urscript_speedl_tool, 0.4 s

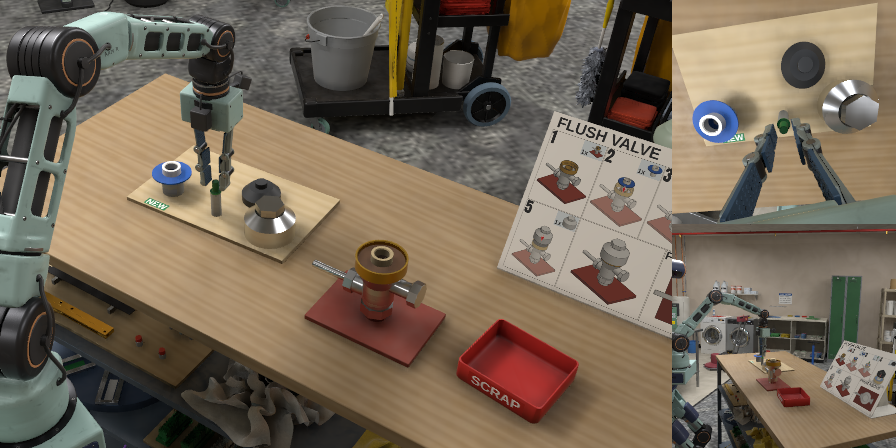R -181 938 1309, 0 100 0, 93 0 -37, 26. Base. Camera 1038, 3 62 78, 100 -5 0

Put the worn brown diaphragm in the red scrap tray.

speedl(in_tool([-0.008, 0.019, -0.058, 0.00, 0.00, 0.03]), a=5)
rq_move(207)
set_base([0.000, 0.000, 0.000])
